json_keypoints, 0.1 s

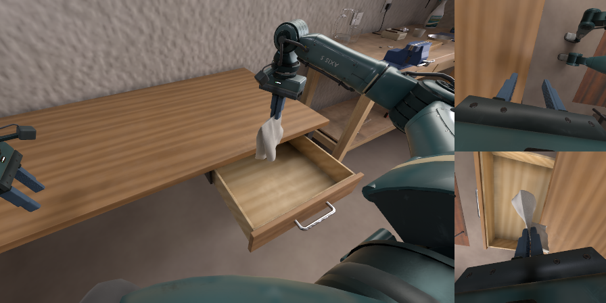R 484 -415 973, 0 0 -100, 92 39 0, 4. L 546 223 913, -6 -15 -99, -100 0 6, 51. Base. Head -29 43. Camera 102 -40 1298, 64 -35 -68, -48 -88 0
{"right": {"points": [483.8, -414.8, 1093.3, 473.1, -419.8, 973.2, 495.3, -410.3, 973.3]}, "left": {"points": [553.3, 240.8, 1031.8, 510.2, 223.2, 915.6, 581.3, 223.0, 911.1]}, "base": [0.0, 0.0, 0.000], "head": [-0.499, 0.750]}

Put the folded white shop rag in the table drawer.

{"right": {"points": [477.8, -432.0, 1093.3, 465.6, -435.5, 973.2, 490.8, -429.1, 973.3]}, "left": {"points": [553.4, 240.5, 1031.9, 510.2, 223.1, 915.7, 581.3, 223.0, 911.1]}, "base": [0.3, 0.3, 0.000], "head": [-0.498, 0.749]}
